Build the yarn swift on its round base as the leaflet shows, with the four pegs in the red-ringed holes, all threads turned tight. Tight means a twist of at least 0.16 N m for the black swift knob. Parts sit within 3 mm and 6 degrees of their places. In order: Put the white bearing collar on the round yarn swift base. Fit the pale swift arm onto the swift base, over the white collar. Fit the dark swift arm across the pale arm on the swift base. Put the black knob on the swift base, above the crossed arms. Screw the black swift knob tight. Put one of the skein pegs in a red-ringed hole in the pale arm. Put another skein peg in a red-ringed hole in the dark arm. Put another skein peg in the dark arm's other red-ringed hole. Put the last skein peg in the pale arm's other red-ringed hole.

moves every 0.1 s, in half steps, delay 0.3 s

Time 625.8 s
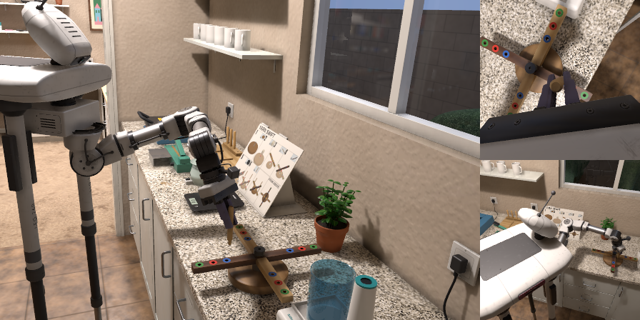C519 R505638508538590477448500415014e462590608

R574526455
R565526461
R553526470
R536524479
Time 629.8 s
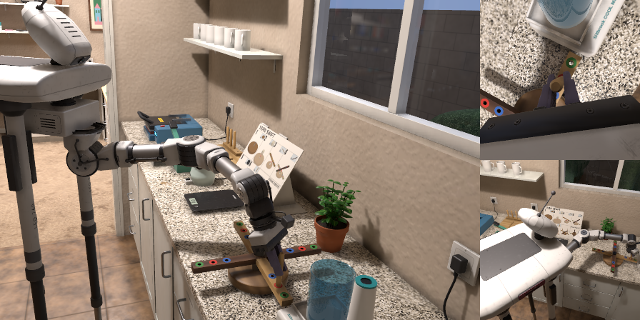C519 R534658490536591482448503415014e467605578

R498488502493500497519
R498490500496500499500
hold
hold
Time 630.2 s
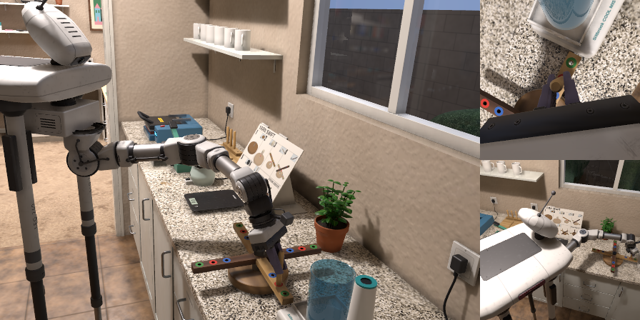C519 R534657490538590478448501415014e468605582

hold
hold
hold
hold
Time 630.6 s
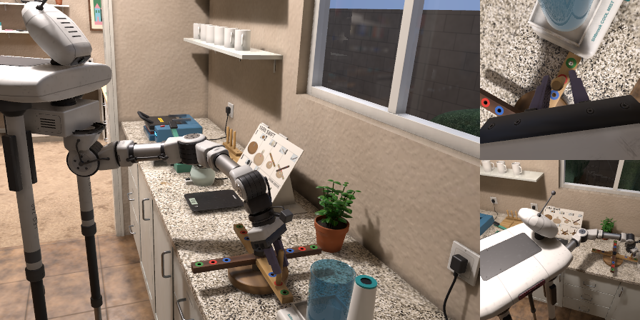C519 R534656490538590477448500415033e468605582

R498486502500498500500
R493470506
R482448512500494500500
R470434519500490500500
R451434530500486500500
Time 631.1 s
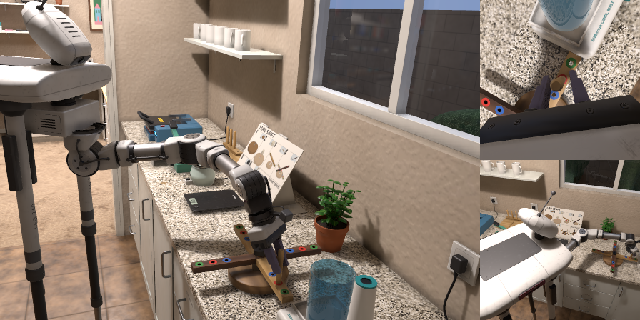C519 R534654490538590477449500414033e467603582

R438446541500484500500
R427460549500480500500
R422474553500480502500
R421484551500480502500
